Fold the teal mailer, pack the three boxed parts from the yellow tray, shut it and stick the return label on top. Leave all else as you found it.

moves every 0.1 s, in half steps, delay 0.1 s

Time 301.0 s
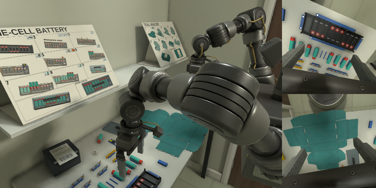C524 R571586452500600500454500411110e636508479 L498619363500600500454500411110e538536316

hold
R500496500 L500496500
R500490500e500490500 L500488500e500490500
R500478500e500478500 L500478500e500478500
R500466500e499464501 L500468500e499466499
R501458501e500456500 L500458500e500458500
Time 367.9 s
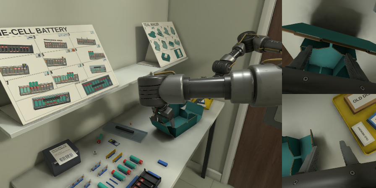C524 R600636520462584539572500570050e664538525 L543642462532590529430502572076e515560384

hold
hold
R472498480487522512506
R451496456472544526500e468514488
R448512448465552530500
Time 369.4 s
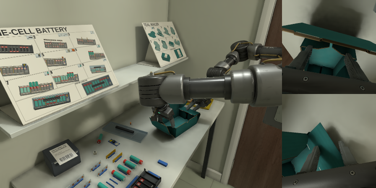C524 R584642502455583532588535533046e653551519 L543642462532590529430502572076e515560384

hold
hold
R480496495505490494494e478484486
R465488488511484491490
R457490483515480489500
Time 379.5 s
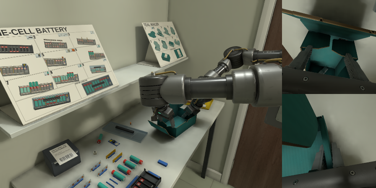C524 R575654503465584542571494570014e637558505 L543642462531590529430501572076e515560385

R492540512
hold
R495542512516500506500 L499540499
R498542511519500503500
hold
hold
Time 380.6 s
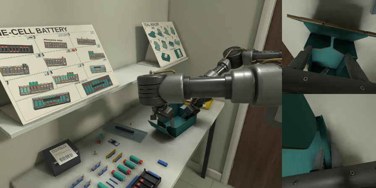C524 R576655503465585540572496570010e638558506 L542638460530591528433499574077e514557382

R495532509508500512495 L468462493500566551500e503430532
R495532509509500511495 L466468493500568554500
L461476487500568554500
L456486477500566554500
L446498465499566552500
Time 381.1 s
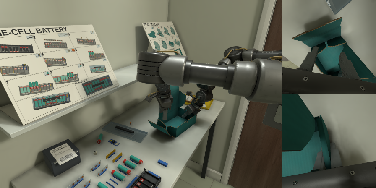C524 R575655502463585538572500570009e640558508 L534625456502598521486479597050e514540386

L440506457499566552500
L438510452500566554500
L441512452500566554500e484502437
L445526456498562550500
L454542467500554543500
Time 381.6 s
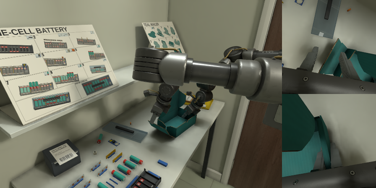C524 R575655502463585538572500570009e640558508 L521625444471591531550487585050e511538376

L475560486500534527500
L496558504499514510500
L505542512
hold
hold
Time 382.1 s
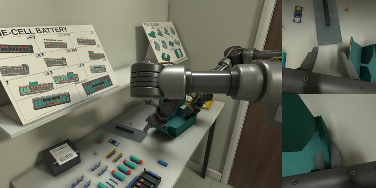C524 R575655502463585538572500570009e640558508 L516636440462584539572500569050e510547369

L496504504
hold
hold
hold
L496506507
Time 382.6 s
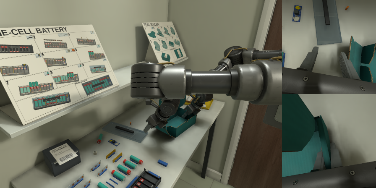C524 R575655502463585538572500570009e640558508 L516636441462584539572500570050e510547369

L493508510
hold
hold
hold
hold
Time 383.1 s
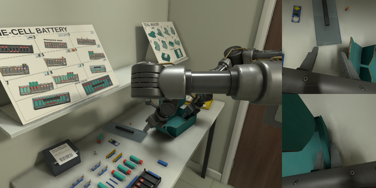C524 R575655502463585538572500570009e640558508 L516637441462584539572500570050e510547369

L514502518505490494503
L530500532512480487506
L542498543516472482500e508500548
L545500546517468481500
L548514546521462476500
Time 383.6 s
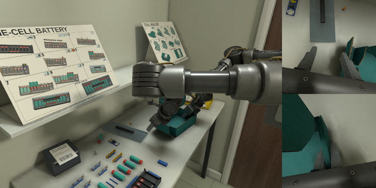C524 R575655502463585538572500570009e640558508 L521636446464584541563490577056e511548374

L548536540524458470500
R493532507 L546554536525462469500
L539556532521470473497
L528540525512484484500
L524522524501498493493
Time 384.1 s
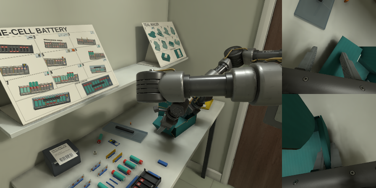C524 R576655503463585538572500570009e640558508 L532642454468582547530462587053e513557380

L517508526492512503500
L517504526486520509500
L510504519488516508500
hold
R493532507512500511500
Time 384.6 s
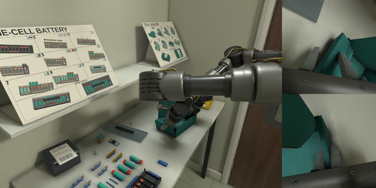C524 R576655503463585537572500570009e640558508 L537642459469582548535463586046e515558387

hold
hold
hold
L502498518492510506494
L510492533489518512490e520478553
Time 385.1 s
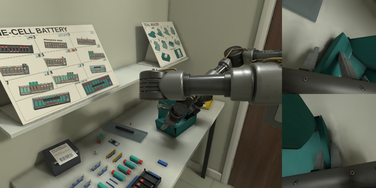C524 R575655503463585538572500570009e640558508 L537642459469583547536464586046e516557387

L514492542488520513500
L513502539488518513500
L511514526488518513500
L508526518488518513495
L503536511487520515500
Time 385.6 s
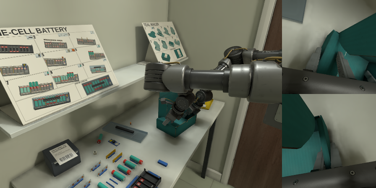C524 R576655503463585538572500569009e640558508 L541641466467583544552477582037e521554399

L500538508485522514500
L499530507489516509500
hold
hold
hold
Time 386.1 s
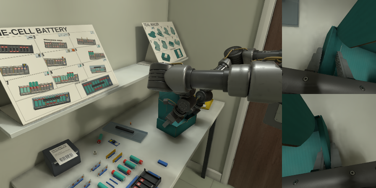C524 R576655503463585538572500570009e640558508 L542646467463583541564490576032e524556405

L489520512492512506500
L480532520485520514490
L474538520488518511492
L474532514495508503475
L478524504500502500500
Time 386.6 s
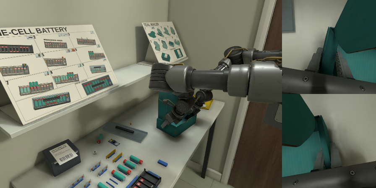C524 R576655503464585538572500569009e640558508 L539650469462584539571499570029e525557407

L479520497503500503500
L483516498
L489514503500498503500
L489520503493498507504
L489524503487498512500
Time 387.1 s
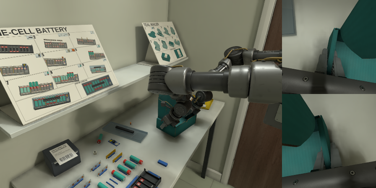C524 R576655503464585538573500569009e640558508 L537652468461583541572500569009e524559405

L489534503488498513500
L492544503495498512500
L490540505
L490542505503498505500
L490542505505498507500
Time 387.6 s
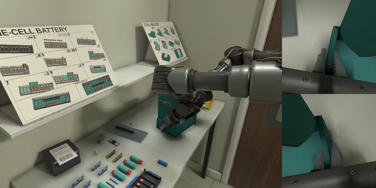C524 R576655503463585538572500569009e640558508 L537654468457583536572508569014e527560409

hold
hold
hold
hold
R493520505506498505513 L493522507506500505508e506508505
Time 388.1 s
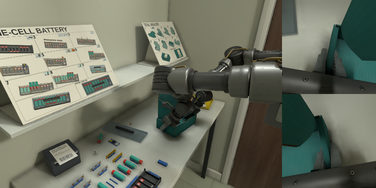C524 R576655503464585538572500569009e640558508 L537655467458584534572508569014e528560409

R495504503501500501500 L497504506501500501500
R500478497500500500500 L503476500503500503500
R508448491e500456508 L509444492
R519420479e501438511 L520416480
R530406476503500503508e505432510 L521404471503500503508
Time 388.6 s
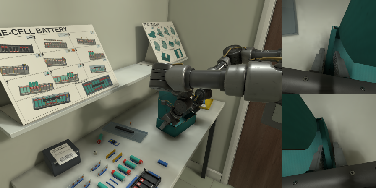C524 R576651503465586537572500569022e640554509 L538651467460586533572507569022e527556409

R547420499e524438524 L498418455500498497500
R561444528 L468438442498498490500
R567468554494500495500 L442462432495498485500
R565476569488498489500 L431474430493498481500
R552480565486498485500 L439484440493498483500
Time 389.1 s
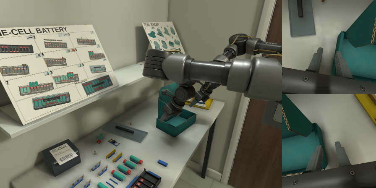C524 R588633505464586537572500569030e649540516 L534632455464587532572504569030e519542397

R534482552488498487500 L456488456497498489500
R516490527491500492500 L477494477498500493500
L491500492
R500502503499500499500
hold
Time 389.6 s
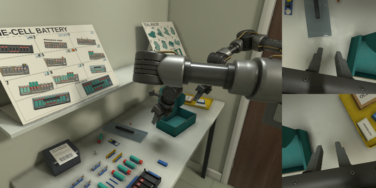C524 R596629515471591529572500570030e661536523 L525629446472591529572500569030e512540380

hold
R501500499
hold
L501500496
L503500494
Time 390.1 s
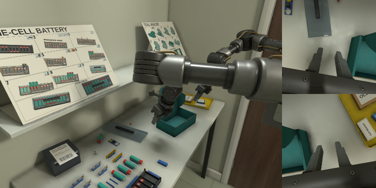C524 R596629516472591529572500570030e661536523 L525629446472591529572500569030e512540380

hold
L501500499
hold
hold
R503502500 L503500500 B501500501
R508502497 L505500497 B503500502
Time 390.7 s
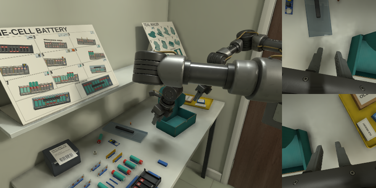C524 R596629516472591529572500570030e661536523 L525629445472591529572500569030e512540380

R512500492500502500500 L511500494 B506500504
R518500489 L515502492 B509500507
R520502486 L519502490500502500500 B512500510
R525502484 L521502489 B513500511
R530500484500502500500 L523500489500504500500 B514500511
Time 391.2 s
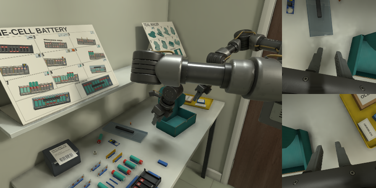C524 R595629515471591529571500570030e658536527 L525629444472591529571500570030e510540381

R533500487500504500500 L525500493 B513500510
R533500490500504500500e506492503 L525500499500504500500 B511500508
R529500494500504500500 L521500503 B509500506
R525500496500504500500 L516500506500504500500 B507500504
R518502500 L510500507
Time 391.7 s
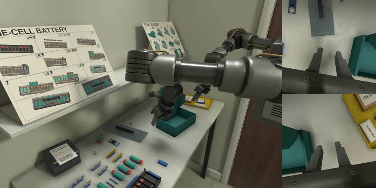C524 R594629515471591529570500571030e651534533 L524629443471591529571500571030e506540383

R513500504 L506500508500502500500
R510498504500502500500 L505498507500502500500e502492513
R507498501 L503498505
R504500501 L502498504
R499500501
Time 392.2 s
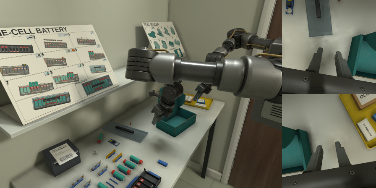C524 R596629516471591529571500570030e651534534 L525629445472591529572500570030e506539385

hold
R499500499
hold
hold
hold
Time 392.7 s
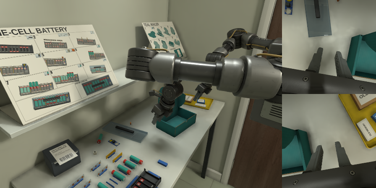C524 R596629516471591529572500570030e652534534 L525629446472591529572500570030e506539385

R502506537500524500540
R504514576500550500540
R509522610500572500540
R510526627500582500540
R512526637500588500540
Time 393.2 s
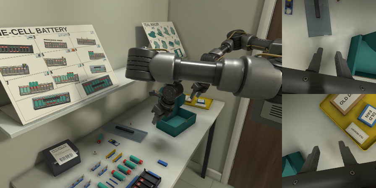C524 R597633532483591537592500540053e652536534 L525629446472591529572500570030e506539385

R510524635500588500536
R510522630501584499500
R510522621501580499500e439532467
R507520603501570499500e433528458
R503512583503554500500e435538453
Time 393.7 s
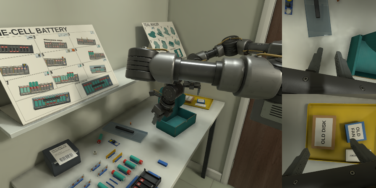C524 R600639564513592538595499469096e644545531 L525629446472591529572500570030e506539385

R501504552501534501500e453534466
R501500523501516501500
hold
hold
hold
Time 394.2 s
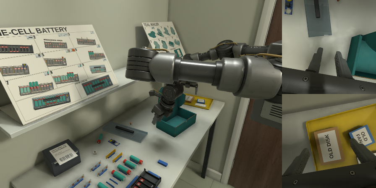C524 R601640573521591535586500449096e635551523 L525629446472591529572500570030e506539385

hold
hold
R501496499
R503494497
R503496497
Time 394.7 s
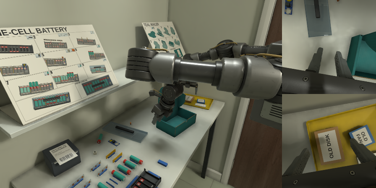C524 R601640573520591535586500450096e635551524 L525629446472591529572500570030e506539385

hold
hold
hold
R497516500500500500488
R496534502
R494550500500498500500
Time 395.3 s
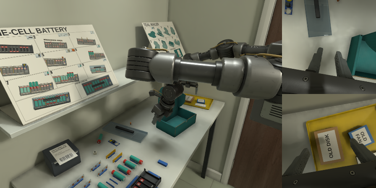C524 R601641573520591535586500450096e635551524 L525629446472591529572500570030e506539385

R495554503
R496548502
R499536501
R500526500
R500520500
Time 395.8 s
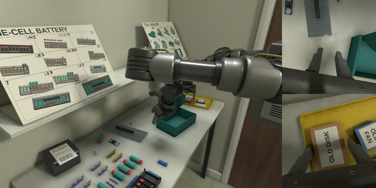C524 R600652573520591535587500450084e631562518 L525629446472591529572500570030e506539385

R500512500
hold
hold
R500500500500500500490
hold
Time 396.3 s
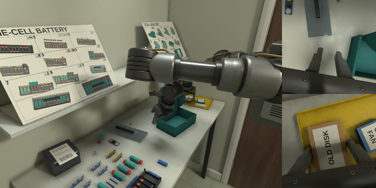C524 R600655573520591535587500450084e630564517 L525629446472591529572500570030e506539385

hold
hold
R501500499500500500497
hold
hold
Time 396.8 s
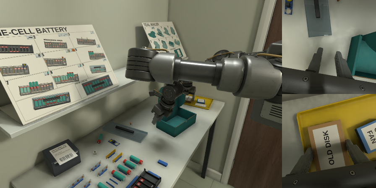C524 R600655573520591535587500450075e630564517 L525629446472591529572500570030e506539385

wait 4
R501500501
hold
hold
R501464499
R501434493500498500500
R498426472500484500500
R500444441500470500500
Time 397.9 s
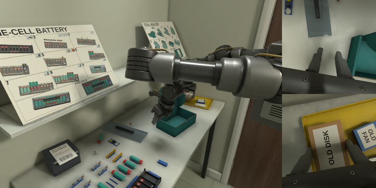C524 R600647572520591536588500452075e633558521 L525629446472591529572500570030e506539385

R495458418500458500500
R494472396500448500500
R492484377499440499500
R494488369499436499500
R494490369500434500500
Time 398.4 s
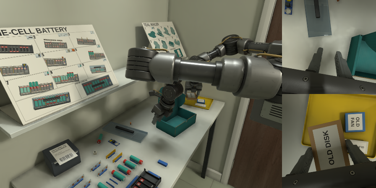C524 R598639548503591541600500492075e644543531 L525629446472591529572500570030e506539385

R494490369500434500500
R493490367499434499500
R493490367499434499500
R490490370499436499500e465490476
R482492371499442499500e448494465
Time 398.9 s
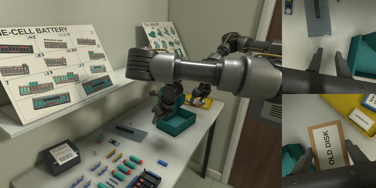C524 R596636515481591536588500547075e643540529 L525629446472591529572500570030e506539385

R465494377500454500500e433494448
R439498389500472500500
R417500410e418494421
R397502438e429500426
R398504473e450506445
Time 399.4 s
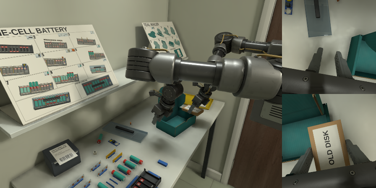C524 R582636488472591530571500570075e625539515 L525629446472591529572500570030e506539385

R417506503e477508472
R447504523499500501500
R473500521
hold
hold
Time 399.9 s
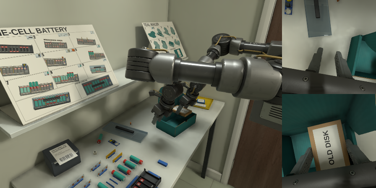C524 R566637489472591529572500570075e619540508 L525629446472591529572500570030e506539385

hold
R500522497
R500544497
R500564497
R500568500
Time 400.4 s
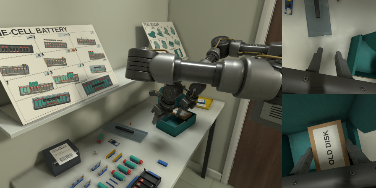C524 R566642489472591529572500570075e618544508 L525629446472591529572500570030e506539385

R500562500
R500546500
R501530499
R501518499
R501508499
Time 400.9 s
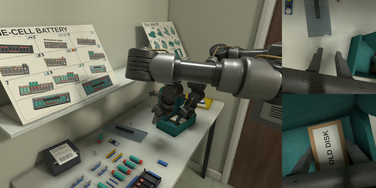C524 R566655489472591529572500570075e618554506 L525629446472591529572500570030e506539385

hold
hold
R499502501500502500511
R497498500
R500470500e497472500
R504434498
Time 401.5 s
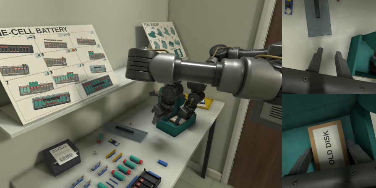C524 R566655489472591529572500569086e618555506 L525629446472591529572500570030e506539385

R513406501
R529400507500500500492
R558428528
R588464549
R600488568499506499500e569478570
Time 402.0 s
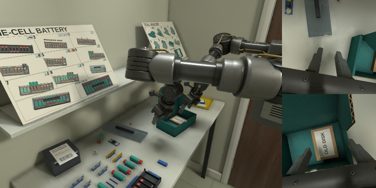C524 R574635492471591529572500569086e622540512 L525629445472591530572499570030e506539385

R595496577500514500500e572484564
R580502588500530500500e565490553
R566508597501544499500
R558510606500552497500
R558512609500554497500
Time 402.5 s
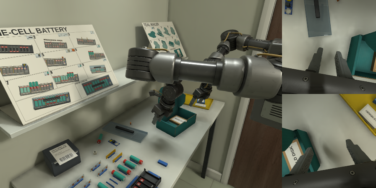C524 R595635513479591535586500551078e639536527 L525629446472591529572500570030e506539385

R558512609500552500500
R558510609500552500500
R558510606500554500500e548502524
R557510607500554500500
R555510606501552499500
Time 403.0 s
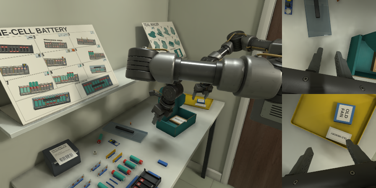C524 R610638540497592540600500507078e653538535 L525629446472591529572500570030e506539385

R555510603501552499500
R547510585501544501500
R535506563501532501500
R517502534500516500500
hold
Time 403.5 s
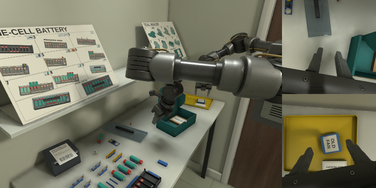C524 R622640561512592539595500470078e662541539 L525629446472591529572500570030e506539385

hold
hold
hold
R501516499500500500497
R501532499500500500497
